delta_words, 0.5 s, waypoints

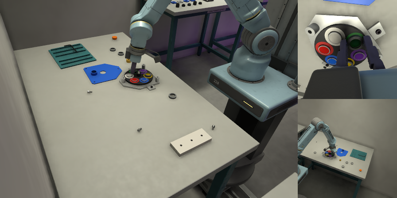R -39 509 831, -15 99 0, -3 -1 100, 29. Base. Camera 543, 4 62 78, 100 -6 0

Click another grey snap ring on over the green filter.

R down 1 tipright 1 close 1
